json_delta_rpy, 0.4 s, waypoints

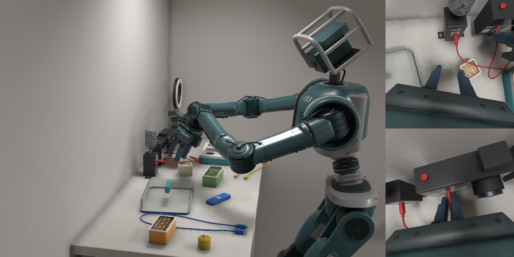R 658 -103 70, 53 0 -85, -2 -100 -1, 10. L 580 55 95, 39 -15 -91, -34 -94 1, 40. Base. Camera 226 1821 666, 17 -95 -25, -98 -18 2

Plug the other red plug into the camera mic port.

{"right": {"position": {"x": 0.0, "y": 0.1, "z": -0.1}, "grip": 0.20}, "left": {"position": {"x": -21.9, "y": 31.9, "z": 6.6}, "rotation": {"roll": 0.8, "pitch": 0.6, "yaw": -8.1}}, "base": {"forward": 0.1, "left": 0.0, "turn_left": 0.0}}
